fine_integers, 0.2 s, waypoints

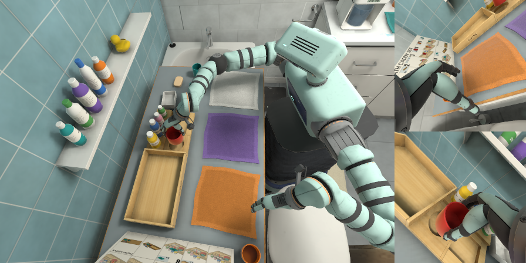R 700 4 896, 2 14 -99, 98 -19 0, 66, tips 13 -1 105, 17 77 105, 3 77 105. L 415 378 942, 0 0 -100, -100 0 0, 81, tips 13 10 103, 18 -89 104, 3 -89 105. Base. Camera 588 478 1693, 1 -50 -86, -98 18 -11
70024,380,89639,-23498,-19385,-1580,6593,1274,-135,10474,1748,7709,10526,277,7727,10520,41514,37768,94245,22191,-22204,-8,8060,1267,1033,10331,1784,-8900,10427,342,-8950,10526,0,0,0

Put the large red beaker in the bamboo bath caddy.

70652,1540,87866,-23494,-19404,-1689,5094,1273,1197,10561,1701,6724,10548,303,7353,10511,41506,37769,94242,22193,-22213,2,8060,1267,1033,10331,1784,-8901,10427,342,-8950,10526,-6,1,1
